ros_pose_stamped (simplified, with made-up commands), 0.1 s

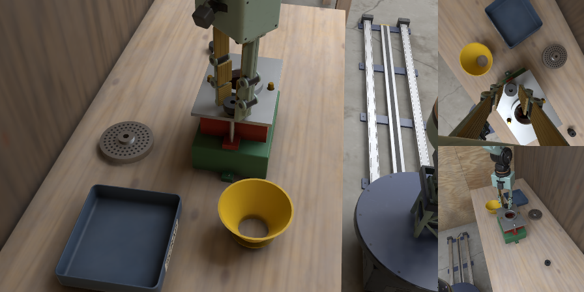R 640 363 1009, 0 0 -100, 76 -65 0, 44. Camera 543 1009 1555, 13 -69 -72, -98 -19 1
pose: {position: {x: 0.6396, y: 0.3635, z: 1.0093}, orientation: {x: -0.908, y: -0.420, z: 0.001, w: 0.000}}
gripper: {position: 0.0445}

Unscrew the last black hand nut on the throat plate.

pose: {position: {x: 0.6395, y: 0.3635, z: 1.0092}, orientation: {x: -0.932, y: -0.362, z: 0.001, w: 0.000}}
gripper: {position: 0.0055}
